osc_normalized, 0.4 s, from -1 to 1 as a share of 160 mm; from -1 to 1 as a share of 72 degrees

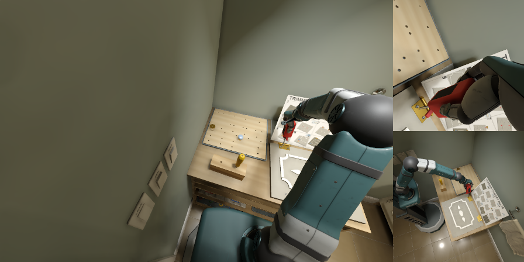R 651 -140 201, -4 -32 -95, 97 22 -12, 35, tips 21 20 124, 19 70 125, 4 70 124. Base. Camera 13 194 816, 60 18 -78, 28 -96 0

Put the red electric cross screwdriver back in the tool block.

[0.003, 0.006, 0.012, 0.000, 0.000, 0.000, 0.58, -0.011, 0.000, 0.000, 0.000, -0.010, -0.005, 0.000, 0.000, 0.000, 0.000, 0.000, 0.000]
